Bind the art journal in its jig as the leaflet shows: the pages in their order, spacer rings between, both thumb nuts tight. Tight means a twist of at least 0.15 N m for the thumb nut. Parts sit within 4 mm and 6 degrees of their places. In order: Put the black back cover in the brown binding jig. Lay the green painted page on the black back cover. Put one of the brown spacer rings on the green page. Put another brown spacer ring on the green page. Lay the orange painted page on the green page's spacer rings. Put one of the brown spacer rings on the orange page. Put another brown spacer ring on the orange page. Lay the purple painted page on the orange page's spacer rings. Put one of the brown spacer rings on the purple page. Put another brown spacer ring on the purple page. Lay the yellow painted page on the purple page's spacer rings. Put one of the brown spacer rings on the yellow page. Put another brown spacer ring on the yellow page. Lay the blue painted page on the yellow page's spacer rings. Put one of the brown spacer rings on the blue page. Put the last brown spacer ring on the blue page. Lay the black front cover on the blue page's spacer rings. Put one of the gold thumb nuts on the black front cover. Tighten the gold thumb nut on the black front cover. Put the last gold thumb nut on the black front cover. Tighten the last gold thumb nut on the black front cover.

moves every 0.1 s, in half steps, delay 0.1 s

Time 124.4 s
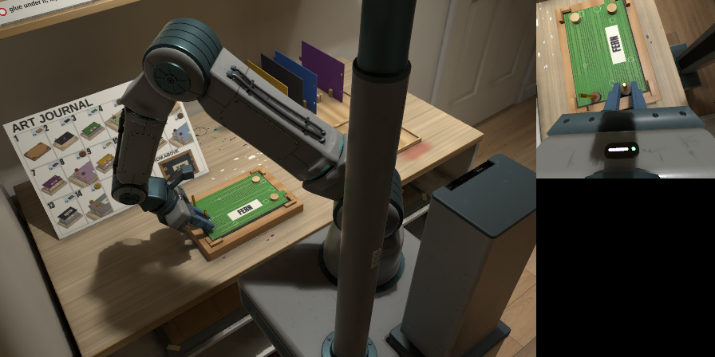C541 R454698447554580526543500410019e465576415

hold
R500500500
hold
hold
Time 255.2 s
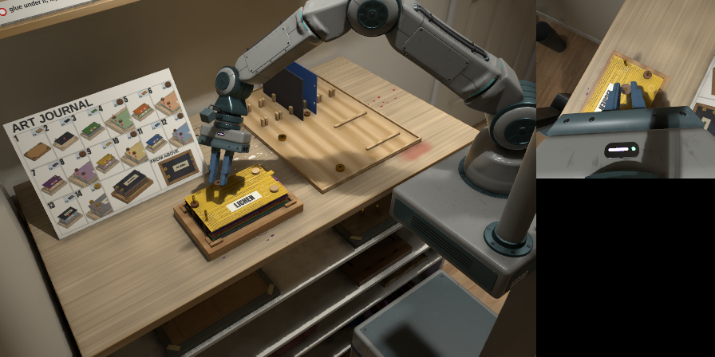C541 R459679459478581446408501538018e545582476

R477510454498494502500
R488504472498496502500
R496500491500498500500
hold
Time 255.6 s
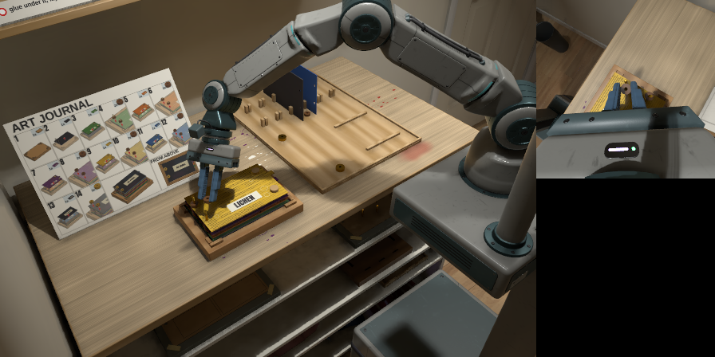C541 R455681450479580444406500534018e541587472

hold
hold
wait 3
R496502491
R494506481
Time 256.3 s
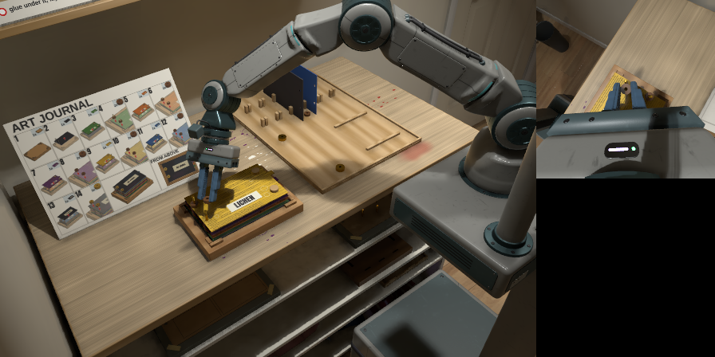C541 R455680450480581444406500534018e541588472

R493512479
R495514485
R498518492
R500518498
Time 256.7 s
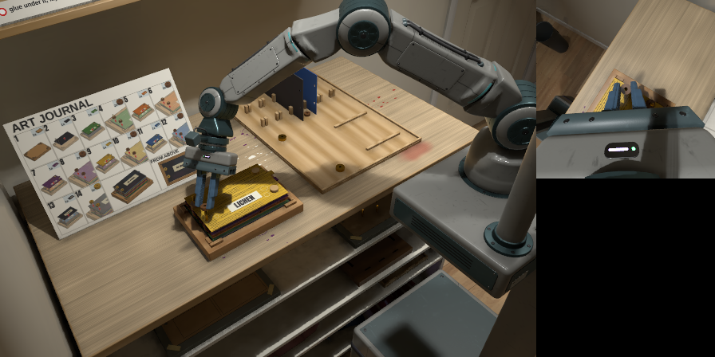C541 R453683446480581444406500534018e540589470

R502518500
R502518502
R500514502
R498508502
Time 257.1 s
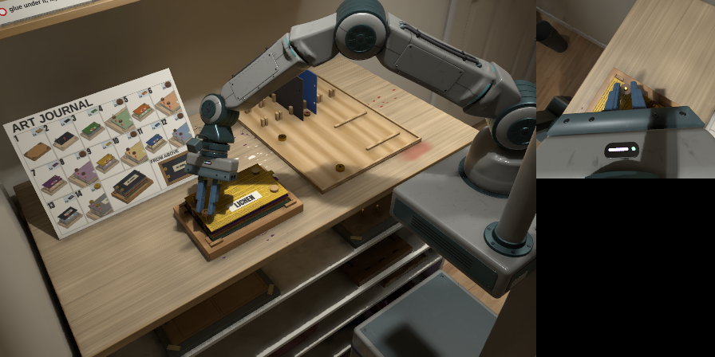C541 R453687446480580444406500534018e539591471

R500506500
R500504500
R500502500
hold
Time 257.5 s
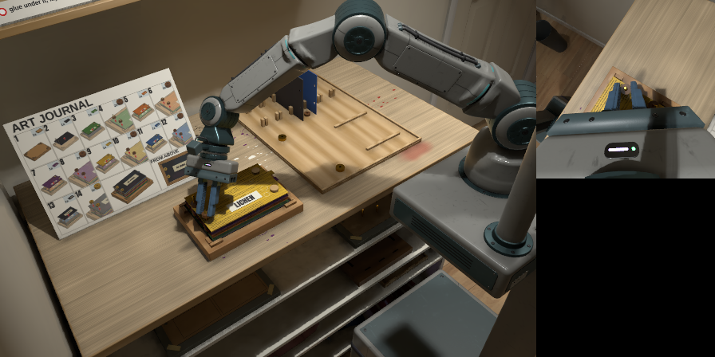C541 R453688446480581444406500534018e538592471

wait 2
R502510500
R502518500500500500515
R500516500500500500512
hold
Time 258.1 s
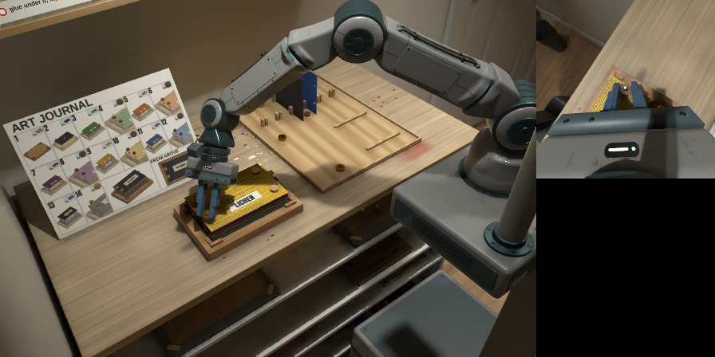C541 R453690446480581444406500534033e537594471

hold
hold
hold
hold
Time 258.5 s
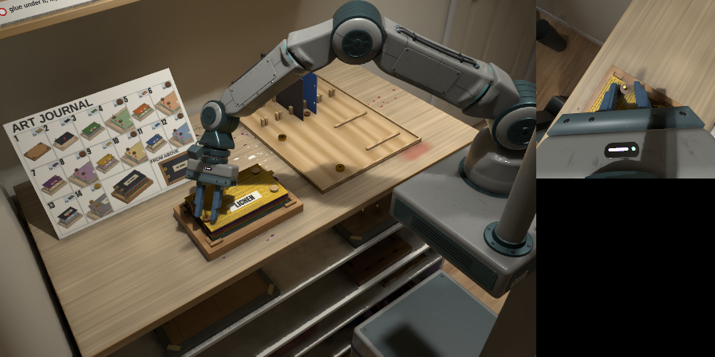C541 R453691446480581444406500534030e537594471

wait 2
R500492500
R502482502
R505464503
R508448508498502500500
R519442520494506501500
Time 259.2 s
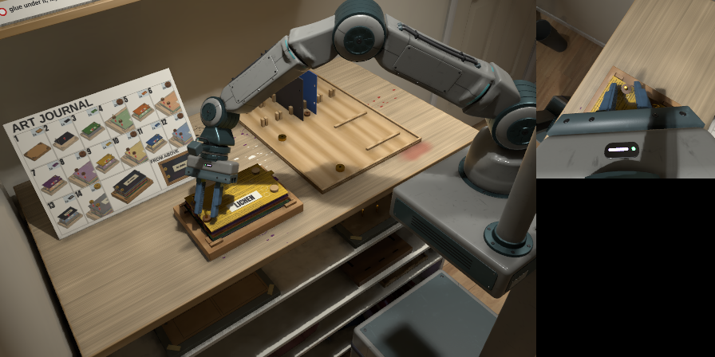C541 R453688446480581444406500534030e538592471

R534446533492510502500
R550458550488514503500
R563472562486516503500
R569482571484518503500
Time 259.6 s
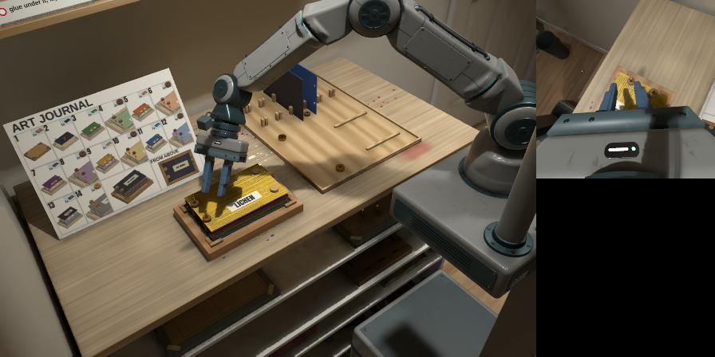C541 R460676453475577442409501541030e546581476

R571486572484520503500e552460548
R573486572484520503500
R573486572484520502500
R571486572484518502500
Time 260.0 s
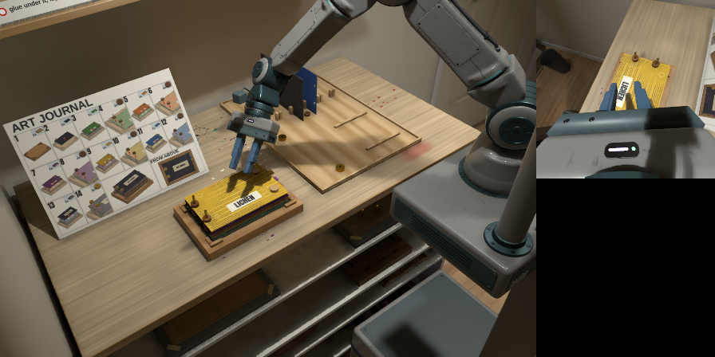C541 R475673468464569438415503553030e558572487

R569486571484518503500
R559488561486516503500
R548490549488514503500
R532494532492508502500
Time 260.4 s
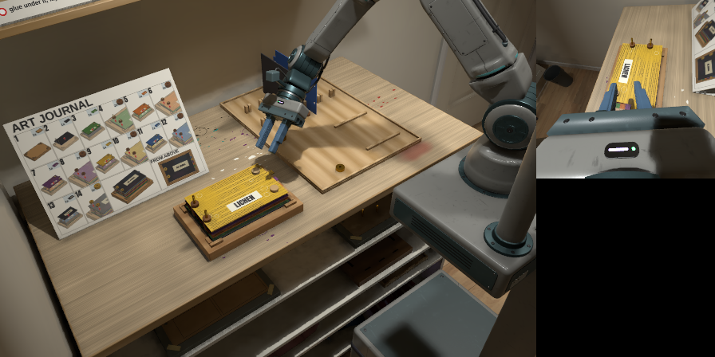C541 R488670481454562436422507563030e568567496

R518498518496504501500
R508500507
R502500502
hold
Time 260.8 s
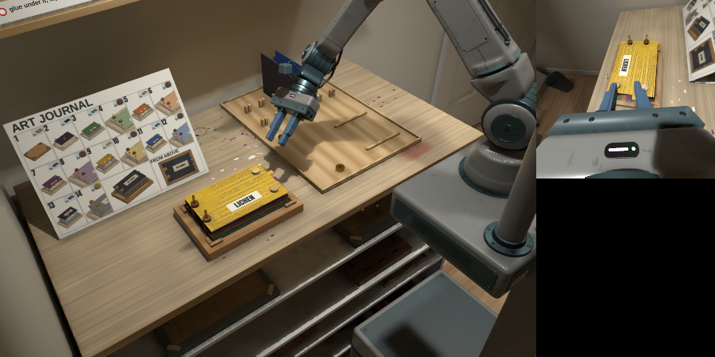C541 R494669487450559436426509567030e571566498

hold
B499500498
B497500493
B494500485
B491500477
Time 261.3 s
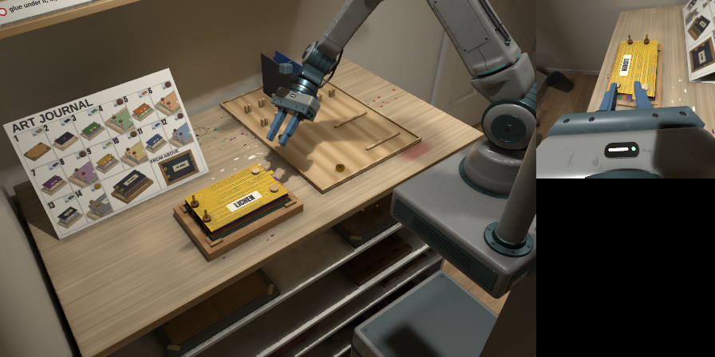C541 R495669488450559436426509567030e572566498

R500498502 B488500469
B485501462
R502500502 B482501455
R502500502 B479501449
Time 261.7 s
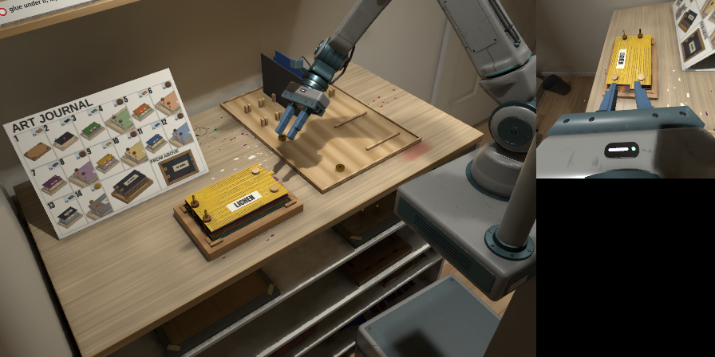C541 R500669494446559440431509572030e579566499

B476501444
B474501438
B472502432
R500500502 B471502427
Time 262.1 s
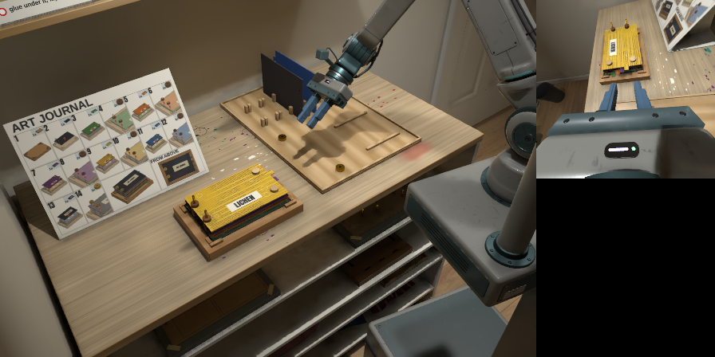C541 R513669505437559449443509582030e593566498

R502500502500502500500 B469502423
B467503421
B466503418
B466503417
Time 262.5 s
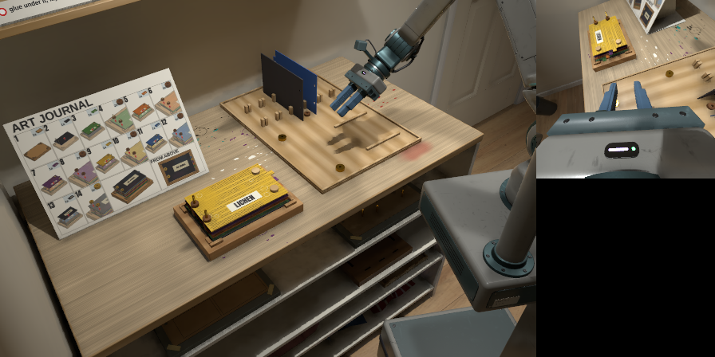C541 R538669520426559467466510593030e611566493

B465503417
B465503414
B465503414
B465503416
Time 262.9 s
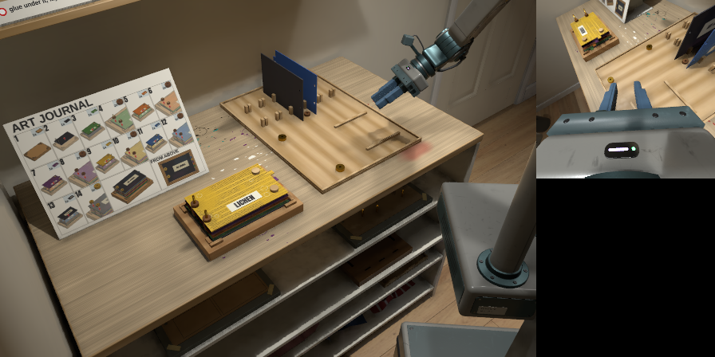C541 R565669527420559486490509599030e629566483

B465503418
B467503420
B468503423
R500500502 B470503427
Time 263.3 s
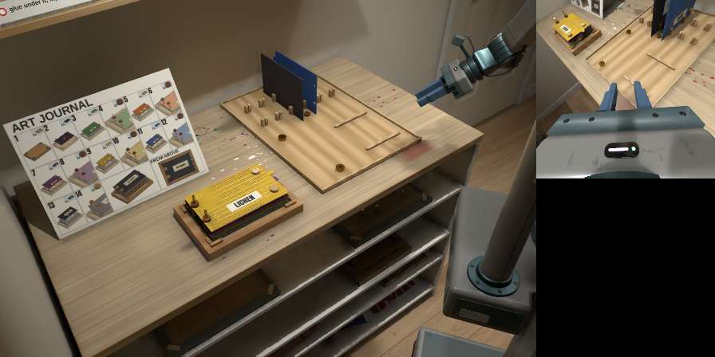C541 R593669527419559507515509598030e645566469

B471503431
B473502436
R498500500 B475502442
B478502448
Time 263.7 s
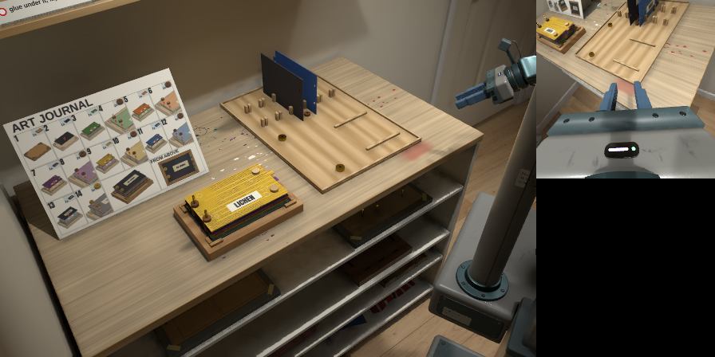C541 R617669522423559523535510593030e655566454

B480502452
B483501459
B486501466
B489501473
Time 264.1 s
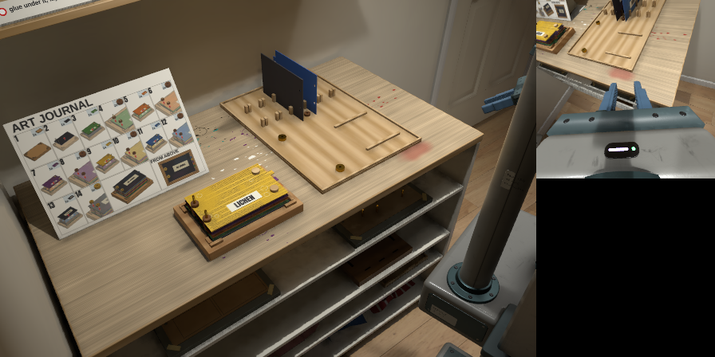C541 R630669516426559533547509588030e659566443

B492501479
R498500500 B496501487
R498500500500498500500 B498501495
B496501504
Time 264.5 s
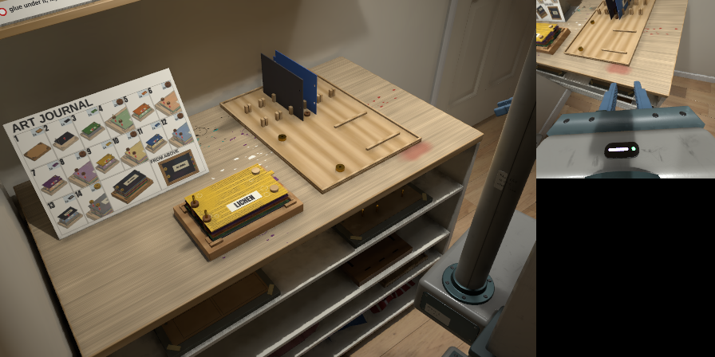C541 R637669512429559539553509584030e661566438

B490501514
B482501528
R496500499 B475500542
B468499555
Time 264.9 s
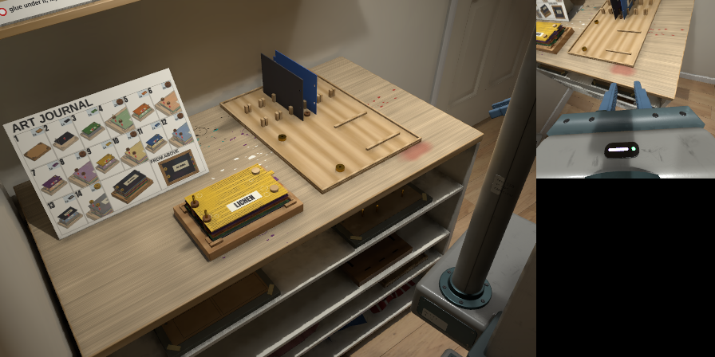C541 R631669510428559536551510586030e656566436

R496500499 B462498567
R496498499 B457497574
B453496580
B450496584
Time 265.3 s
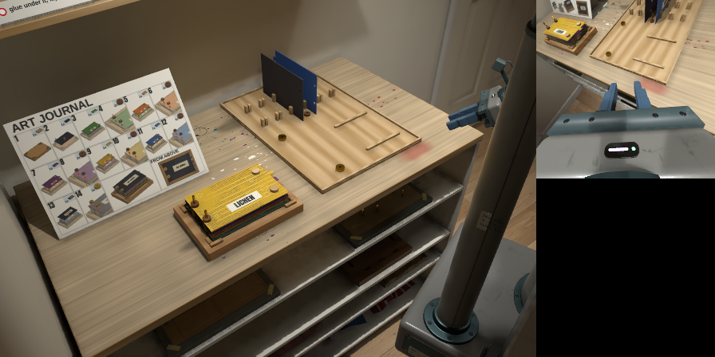C541 R598669498423559524536510593030e635566430

B447495587
B445494588
B444494588
B445494585
